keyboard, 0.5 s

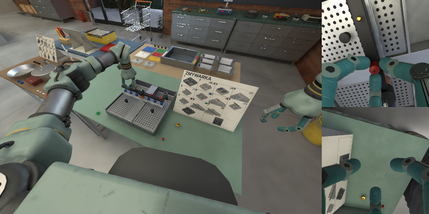R 450 368 225, 0 100 0, -66 0 -75, 48, tips 0 -32 147, 28 16 147, -28 16 147. L -200 490 574, 0 100 0, 19 0 98, 17, tips 0 15 146, 15 -8 146, -15 -9 146. Base. Camera 654, 0 78 63, 100 0 0

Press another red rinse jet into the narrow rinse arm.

L> d1 r9 s2 x1 thumb 0 -1 0 index -4 2 1 middle 3 2 0
